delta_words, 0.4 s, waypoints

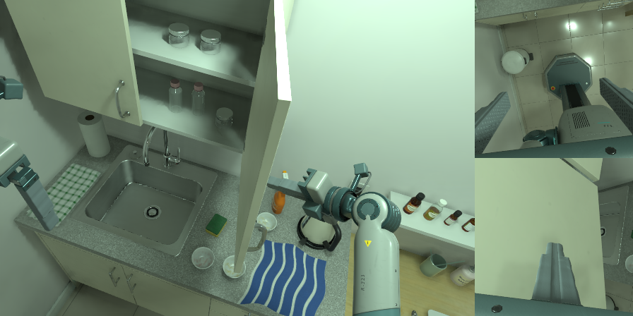R 155 599 473, -60 50 62, 56 82 -12, 0. L -324 488 293, 0 100 0, 95 0 -30, 128. Camera 2216, 8 74 67, 99 -11 0

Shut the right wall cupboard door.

R left 36 near 1 tipaway 5 cw 3 tipright 4 L right 0 tipaway 0
